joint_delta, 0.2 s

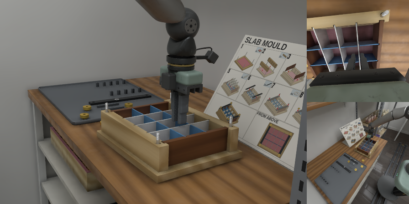R joints 26 45 18 88 -17 50 -6, 607 -139 100, 0 0 -100, 7 -100 0, 15. Torso joints 584. Base. Camera 128 -878 400, 46 84 -29, 88 -48 2

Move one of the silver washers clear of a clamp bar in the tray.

R489473523496497535521509 B500500500
